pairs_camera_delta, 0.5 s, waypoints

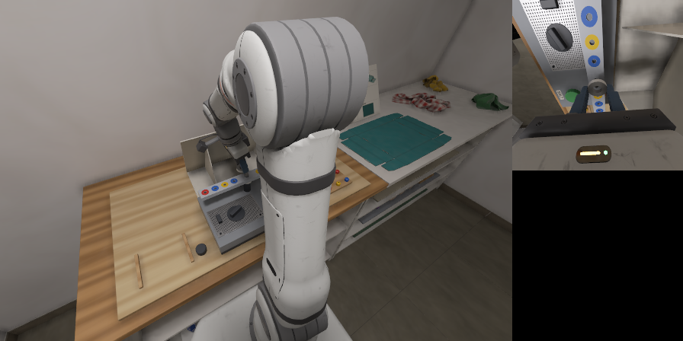R -47 -16 696, 20 62 76, -50 -60 63, 34. Base. Camera 660, 0 -73 -69

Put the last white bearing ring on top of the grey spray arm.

position x=+14 y=-7 z=+0 rotation rx=+0.1 ry=+0.2 rz=-0.2 grip=-5 | base forward=+0 left=+0 turn_left=+0.0
